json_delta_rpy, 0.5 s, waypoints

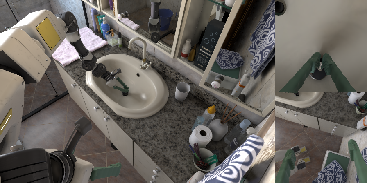R 427 -10 1272, 14 41 -90, 97 -25 4, 124. L 407 665 734, 70 1 -72, 2 -100 0, 4. Camera 553 -154 1770, -5 62 -79, 99 10 2

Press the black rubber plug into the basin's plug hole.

{"right": {"position": {"x": 0.1, "y": 0.1, "z": -0.1}}, "left": {"position": {"x": 1.8, "y": 0.6, "z": -7.8}, "rotation": {"roll": 0.5, "pitch": 0.6, "yaw": 0.5}, "grip": 0.04}}
